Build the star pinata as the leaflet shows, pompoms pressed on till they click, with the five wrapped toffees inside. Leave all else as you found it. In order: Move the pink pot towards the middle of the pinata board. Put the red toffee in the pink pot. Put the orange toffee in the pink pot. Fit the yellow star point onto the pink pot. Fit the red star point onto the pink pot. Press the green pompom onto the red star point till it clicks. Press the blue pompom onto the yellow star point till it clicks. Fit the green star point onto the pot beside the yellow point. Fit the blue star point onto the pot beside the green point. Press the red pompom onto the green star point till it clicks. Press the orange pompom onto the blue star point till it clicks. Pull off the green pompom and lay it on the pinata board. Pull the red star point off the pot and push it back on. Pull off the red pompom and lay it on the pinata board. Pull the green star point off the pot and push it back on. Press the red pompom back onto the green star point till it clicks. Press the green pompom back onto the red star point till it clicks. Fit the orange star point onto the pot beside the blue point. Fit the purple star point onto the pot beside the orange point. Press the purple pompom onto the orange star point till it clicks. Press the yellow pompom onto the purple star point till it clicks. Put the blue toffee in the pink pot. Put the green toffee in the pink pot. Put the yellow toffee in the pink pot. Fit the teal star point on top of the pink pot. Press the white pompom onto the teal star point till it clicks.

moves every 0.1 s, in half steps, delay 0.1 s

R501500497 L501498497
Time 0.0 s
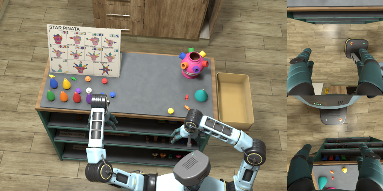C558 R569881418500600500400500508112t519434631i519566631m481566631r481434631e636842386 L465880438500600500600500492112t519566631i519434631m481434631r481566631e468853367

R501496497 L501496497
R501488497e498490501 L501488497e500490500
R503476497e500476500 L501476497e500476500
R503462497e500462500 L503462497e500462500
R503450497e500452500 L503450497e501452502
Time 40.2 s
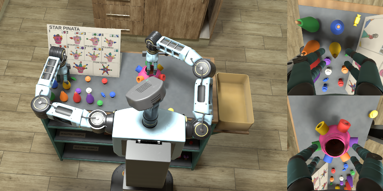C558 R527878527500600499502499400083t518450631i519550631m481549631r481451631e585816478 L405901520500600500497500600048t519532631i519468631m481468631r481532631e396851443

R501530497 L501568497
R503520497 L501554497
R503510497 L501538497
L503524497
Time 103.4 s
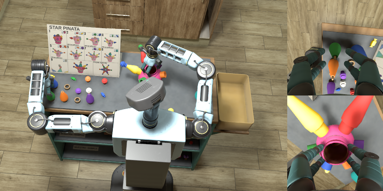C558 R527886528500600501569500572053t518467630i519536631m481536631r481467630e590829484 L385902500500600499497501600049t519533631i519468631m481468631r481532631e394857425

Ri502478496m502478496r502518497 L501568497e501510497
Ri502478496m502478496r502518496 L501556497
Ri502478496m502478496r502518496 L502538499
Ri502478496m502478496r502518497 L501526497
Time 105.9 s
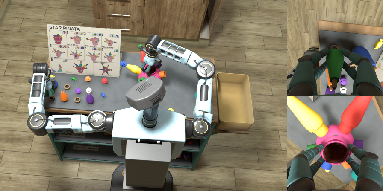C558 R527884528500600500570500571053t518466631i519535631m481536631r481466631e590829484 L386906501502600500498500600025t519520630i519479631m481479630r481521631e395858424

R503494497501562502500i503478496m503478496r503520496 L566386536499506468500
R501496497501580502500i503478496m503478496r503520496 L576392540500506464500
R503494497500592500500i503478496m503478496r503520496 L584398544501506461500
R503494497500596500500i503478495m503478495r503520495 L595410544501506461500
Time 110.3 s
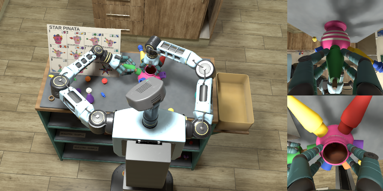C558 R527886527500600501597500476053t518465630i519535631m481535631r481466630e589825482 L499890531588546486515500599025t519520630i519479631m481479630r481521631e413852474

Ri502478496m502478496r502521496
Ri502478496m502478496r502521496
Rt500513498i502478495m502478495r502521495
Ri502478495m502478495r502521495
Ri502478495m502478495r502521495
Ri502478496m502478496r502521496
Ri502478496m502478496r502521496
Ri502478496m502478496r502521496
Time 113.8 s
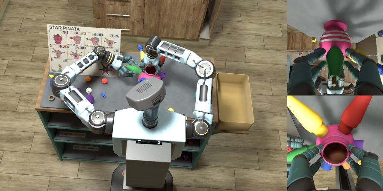C558 R527886527500600501597500477053t518466630i519535631m481535631r481466630e589825482 L501891531588546486515500599048t519532630i519468631m481468631r481532631e414852474

Ri502478496m502478496r502521496 L400450513501500502500
Ri502478496m502478496r502521496 L384454508501500508500
Ri502478496m502478496r502521496 L375464501503502520500
Ri502478496m502478496r502521496 L368476493503504533500e480470467
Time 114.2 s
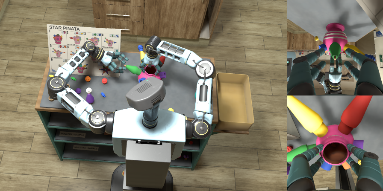C558 R527886527500600501597500477053t518466630i519535631m481535631r481466630e589825482 L486884533587547487515500599048t519532630i519468631m481468631r481532631e410850470

Ri502478496m502478496r502521496e496500501 L363486486505504543500
Ri502478496m502478496r502521496 L362492482506504547500
Ri502478496m502478496r502521496 L361496480507504549500
Ri502478496m502478496r502521496 L362500478508504550500
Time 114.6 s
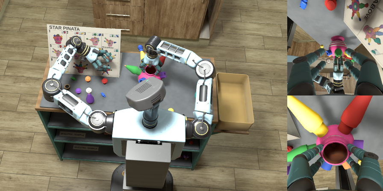C558 R527886527500600501597500477053t518466630i519535631m481535631r481466630e589824482 L463881532576564488516500599048t519532630i519468631m481468631r481532631e406845464

Ri502478496m502478496r502521496 L362504478508504550500
Ri502478496m502478496r502521496 L362504478508506550500
Ri502478496m502478496r502521496 L362504478508506550500
Ri502478496m502478496r502521496 L362504478508504552500
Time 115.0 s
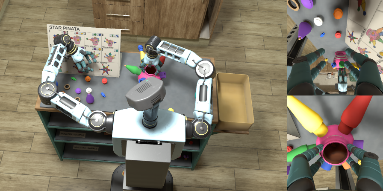C558 R527886527500600501597500477053t518466630i519535631m481535631r481466630e589824482 L440882528556582490518500598048t519532630i519468631m481468631r481532631e403844458

Ri502478496m502478496r502521496 L364506477510504552500
Ri502478496m502478496r502521496 L364506477510504552500
Ri502478496m502478496r502521496 L364510477510504552500
Ri502478496m502478496r502521496 L367514478510504550500
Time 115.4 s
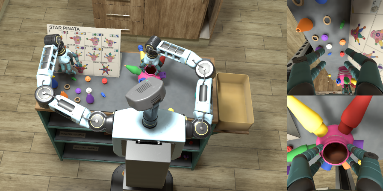C558 R527886527500600501597500477053t518466630i519535631m481535631r481466630e589824482 L416883525531595494521500598048t519532630i519468631m481468631r481532631e400844453

Ri502478496m502478496r502521496 L371522479508504546500
Ri502478496m502478496r502521496 L387530482507504538500
Ri502478496m502478496r502521496 L410540486505502526500
Ri502478496m502478496r502521496 L441544490504502516500
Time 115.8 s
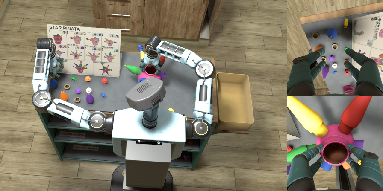C558 R527886527500600501597500477053t518466630i519535631m481535631r481466630e589824482 L396886522509600498522500598048t519532630i519468631m481468631r481532631e398846448

Ri502478496m502478496r502521496 L468542495
Ri502478495m502478496r502521496 L489532498
Ri502478495m502478496r502521496
Ri502478496m502478496r502521496
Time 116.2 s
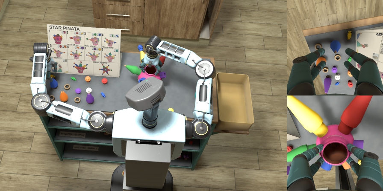C558 R527886527500600501597500477053t518466630i519535631m481535631r481466630e589824482 L386893520501600500523500597048t519532630i519468631m481468631r481532631e397848445

Ri502478496m502478496r502521496
Ri502478496m502478496r502521496
Ri502478496m502478496r502521496
Ri502478496m502478496r502521496 L502500499
Ri502478496m502478496r502521496 L503510501
Ri502478496m502478496r502521496 L503524501
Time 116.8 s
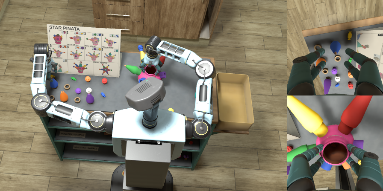C558 R527886527500600501597500477053t518466630i519535631m481535631r481466630e589824482 L386894520500600500523500597048t519532630i519468631m481468631r481532631e397848445

Ri502478496m502478496r502521496 L503548501
Ri502478496m502478496r502521496 L503568501
Ri502478496m502478496r502521496 L503580501
Ri502478496m502478496r502521496 L504580501
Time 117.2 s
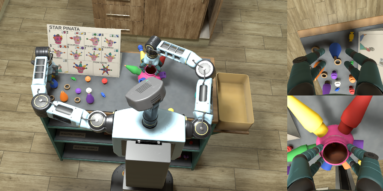C558 R527886527500600501597500477053t518466630i519535631m481535631r481466630e589824482 L386903521500600500523500597048t519532630i519468631m481468631r481532631e397849445

Ri502478496m502478496r502521496 L504568499
Ri502478496m502478496r502521496 L504554499
Ri502478496m502478496r502521496 L502538499
Ri502478496m502478496r502521496 L502526499
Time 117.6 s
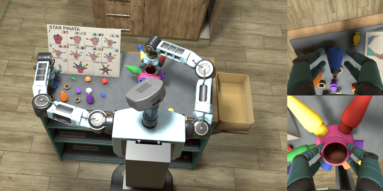C558 R527886527500600501597500476053t518466630i519535631m481535631r481466630e589824482 L386914521500600500523500597048t519532630i519468631m481468631r481532631e397851445

Ri502478496m502478496r502521496
Ri502478495m502478496r502521496
Ri502478495m502478496r502521496 L502500499
Ri502478496m502478496r502521496
Ri502478496m502478496r502521496
Ri502478496m502478496r502521496
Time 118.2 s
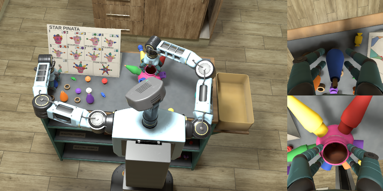C558 R527886527500600501597500476053t518466630i519535631m481535631r481466630e589824482 L386916521500600500523500597048t519532630i519468631m481468631r481532631e397852446

Ri502478496m502478496r502521496 Lt499489500i500512500m500511500r500488500
Ri502478496m502478496r502521496 L502500499
Ri502478496m502478496r502521496 Lt500489500i500512500m500511500r500488500
Ri502478496m502478496r502521496 Lt500490500i500510500m500511500r500490500
Ri502478496m502478496r502521496 L502500499t500499500i500504499m500504499r500495499
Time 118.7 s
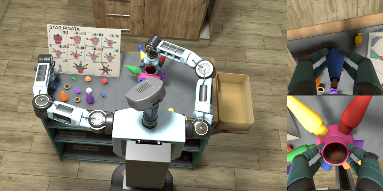C558 R527886527500600501597500476053t518466630i519535631m481535631r481466630e589824482 L386917521500600500523500597028t519522631i519477631m481476631r481523631e397852446

Ri502478496m502478496r502521496 Lt500494497i500512495m500512496r500487495
Ri502478495m502478495r502521495 Lt500489495i500520491m500520492r500480491
Ri502478496m502478496r502521496
R502504499i502478495m502478496r502521496 L502494499i500518493m500518493
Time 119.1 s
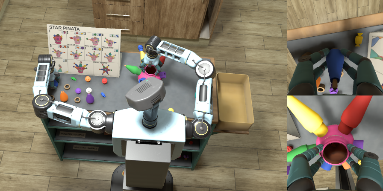C558 R527886527500600501597500476053t518466630i519535631m481535631r481466630e589824482 L386917521500600500523500597025t519520630i519479630m481478631r481521631e397852446

R502494499i502478495m502478496r502521496 L502482499t500490497
R502488499i502478495m502478496r502521496 L504466501
R504484499i502478495m502477495r502521495 L508448499r500481493
R503482497501506502500i502478495m502478495r502521495 L523436500499500496500
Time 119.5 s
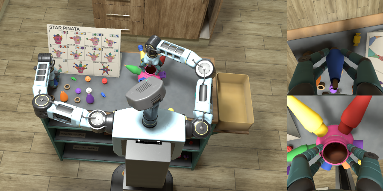C558 R527885528500600500597500476053t518466630i519535631m481535631r481465630e589824482 L386914521500600500523500597025t519520630i519479630m481479630r481521630e397851445

R502484495501520502500i502478495m502478495r502522495 L548430502498500490500
R502488493501540502500i502478495m502478495r502522495 L577436506495498481500
R502494495500562500500i502478495m502478495r502522495 L600442512494498470500
R501496497500582500500i502478495m502478495r502522495 L616450515490496461500
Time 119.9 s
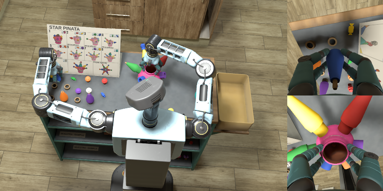C558 R527883527500600500593500464053t518465630i519535631m481535631r481466630e589823481 L394903522506600499523500597025t519520630i519479630m481479630r481521631e397850445

R502496499500594500500i502478495m502478495r502522495 L623456517489496457500
R501494497500598500500i502478495m502478495r502522495 L628460517490496455500
R502494495500596500500i502478495m502478495r502522495e487482492 L630462517490498455500
R502494495500584500500i502478495m502478495r502522495 L630464517492496454500
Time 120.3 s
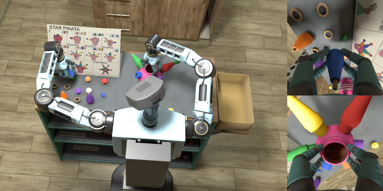C558 R527884528500600500563500422053t518466630i519535631m481535631r481466630e588821481 L415896525529595493521500598025t519520630i519479630m481479630r481521631e399848451

R503494497502568499500i502478495m502478495r502522495 L630468517492496454500e517492536
R503498497500546500500i502478495m502478495r502522495 L631468516492496454500
R501504497i502478495m502478495r502522495 L631468516492496454500
R501510497i502478495m502478495r502522495 L631468516492496454500
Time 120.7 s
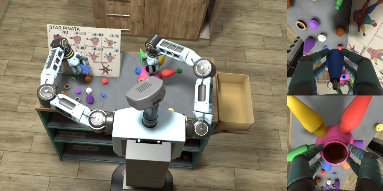C558 R527884528500600500529500404053t518466630i519535631m481535631r481466630e587819479 L436890528552585490519500598025t519520630i519479630m481479630r481521631e401847456

R501512497i502478495m502478495r502522495 L631468516492496454500
R503510497i502478495m502478495r502522495 L631470516492496454500
R503510497i502478495m502478495r502522495 L633472515494496453500
Ri502478495m502478495r502522495 L633478515494494453500e521514535
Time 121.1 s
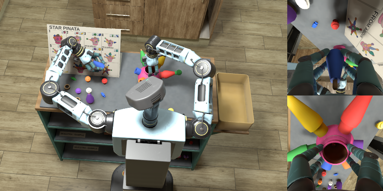C558 R526885528500600500528500404053t518465630i519535631m481535631r481465630e586819480 L458885531571569487518501598025t519520630i519479630m481479630r481521631e404848462

R506510498i502478495m502478495r502522495 L635484515492494456500e524516536
R505510496500500500500i502478495m502478495r502522495 L626492512493496464500e525510533
Ri502478496m502478496r502522496 L611500507496496476500e521514529
Ri502479496m502478496r502522496 L588508502e516512522
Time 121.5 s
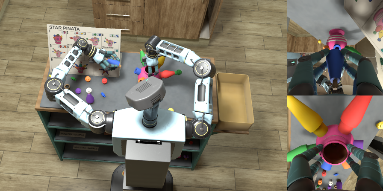C558 R526886528500600500528500404053t518465630i519534631m481534630r481465630e586819480 L479882533585550486516501599025t519520630i519479630m481479630r481521631e408850468

Ri502479496m502479496r502522496 L563510496500498494500e511512513
Ri502479496m502479496r502522496 L538512495e507508508
Ri502479496m502479496r502522496 Le503504503
Ri502480496m502479496r502523495
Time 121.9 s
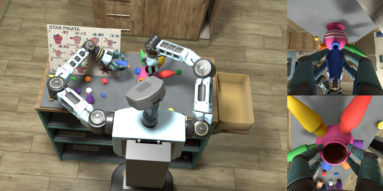C558 R526886528500600501527501404053t518465630i519534631m481534631r481465631e586819480 L489884533587547486515500599025t519520630i519479630m481479630r481521631e410851470

Ri502480496m502479496r502523495
Ri502480496m502479496r502523495
Ri502480496m502479496r502523495
Ri502480496m502479496r502523495 L504498499t499491497i501517494m501518493r501481493
Ri502480496m502479496r502523495 L510502498
Ri502480496m502479496r502523495 L519508499
Ri502480496m502479496r502523495 L529514498
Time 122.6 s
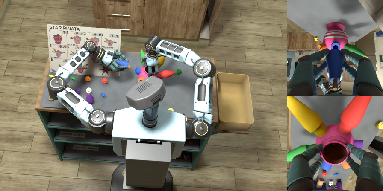C558 R527886528500600501527501404053t518465630i519534631m481534631r481465631e586819480 L490884533587547487515500599025t519521630i519480630m481479630r481521631e410851471

Ri502480496m502480496r502523495 L535518496499500498500
Ri502480496m502480496r502523495 L537518495
Ri502480496m502479496r502523495 L534516494
Ri502480496m502480496r502523495 L526512495
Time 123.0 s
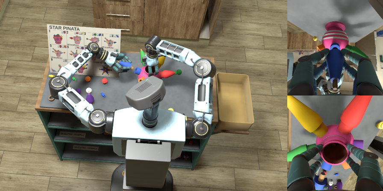C558 R527886528500600501527501404053t518465630i519534631m481534631r481465631e586819480 L494887533588546486515501599025t518521630i519480630m481479630r481521631e412853472

Ri502480496m502480496r502523495 L519508495
Ri502480496m502480496r502523495 L516506496
Ri502480496m502480496r502523495 L516504496
Ri502480496m502479496r502523495 L514504497
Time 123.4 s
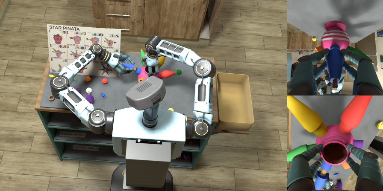C558 R527886528500600501527501404053t518465630i519534631m481534631r481465631e587819480 L498889533588546486515501599025t518521630i519480630m481479630r481521631e413853473

Ri502480496m502479496r502523495 L513504495
Ri502480496m502480496r502523495 L513504495
Ri502480496m502480496r502523495 L515506495
Ri502480496m502480496r502523495
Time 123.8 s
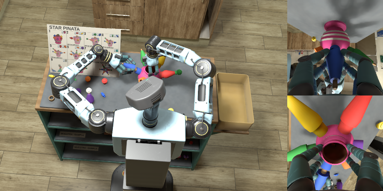C558 R527886528500600501527501404053t519465630i519534631m481534631r481465631e587819480 L500890532588546486515501599025t518521630i519480630m481479630r481521631e413854474

Ri502480496m502480496r502523495
Ri502479496m502479496r502522495 L506502498
Ri502479496m502479496r502522495
Ri502479496m502479496r502522495 Li501517494m501518493r501481492
Ri502479496m502479496r502522495 Li501517494m501518493r501481492
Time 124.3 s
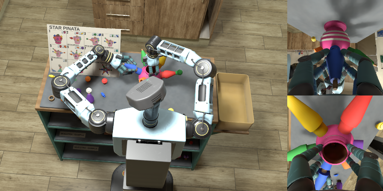C558 R527886528500600501527501404053t519465630i519534631m481534631r481465630e587819480 L501890532588546486515501599025t518521630i519480630m481479630r481521630e414854474

Ri502479496m502479496r502522495 Li501517494m501518493r501481493
Ri502479496m502479496r502522495 Li501517494m501518493r501481493
Ri502479496m502479496r502522495 L506502498i501517494m501518493r501481493
Ri502479496m502479496r502522495 L509504497i501517494m501518493r501481493
Ri502479495m502479496r502522495 L514506497i501517494m501518493r501481493
Ri502479495m502479496r502522495 L518508496i501517494m501518493r501481493
Ri502479495m502479496r502522495 L519510495i501517494m501518494r501481493
Ri502479496m502479496r502522495 L521510494i501517494m501518494r501481493
